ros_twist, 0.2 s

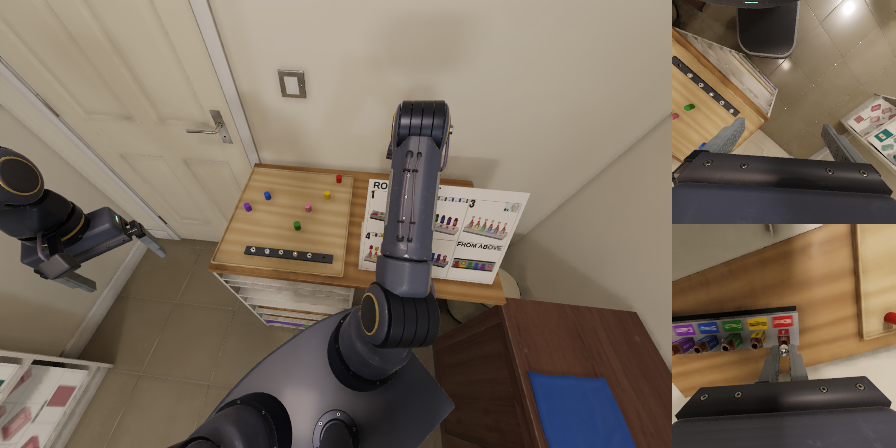R 440 -614 110, 0 0 -100, 81 59 0, 13. L 413 166 324, 0 0 -100, 0 100 0, 110. Base. Head -35 55. Camera 32 -43 739, 47 -33 -82, -58 -82 0

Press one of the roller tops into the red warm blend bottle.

right_twist: {linear: {x: -0.001, y: 0.000, z: -0.014}, angular: {x: 0.00, y: 0.00, z: 0.00}}
right_gripper: {position: 0.000}
left_twist: {linear: {x: 0.000, y: 0.000, z: 0.000}, angular: {x: 0.00, y: 0.00, z: 0.00}}
left_gripper: {position: 0.110}
cmd_vel: {linear: {x: 0.000, y: 0.000}, angular: {z: 0.00}}
head: {pan: 0.00, tilt: 0.00}
